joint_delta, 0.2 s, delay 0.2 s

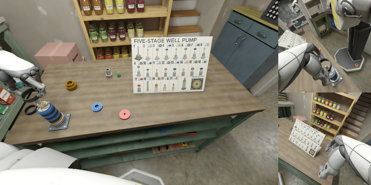R joints 109 96 -85 108 128 -63 10, 563 -338 352, -15 25 -96, 86 50 0, 38, tips 13 14 127, 17 88 129, 7 47 80, -11 43 71. L joints -29 76 59 130 137 -102 -32, 264 443 197, -23 -2 -97, -25 97 4, 30, tips 14 -19 123, 17 -81 124, 7 -49 68, -11 -47 60. Torso joints 676. Base. Camera 126 22 511, 62 18 -76, 28 -96 0

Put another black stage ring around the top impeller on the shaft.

R499501499502499502500501t500500500m500500500r500500499 L489458438527435521461485t500489498i501510497m500500501r500501500 T501 B500500500
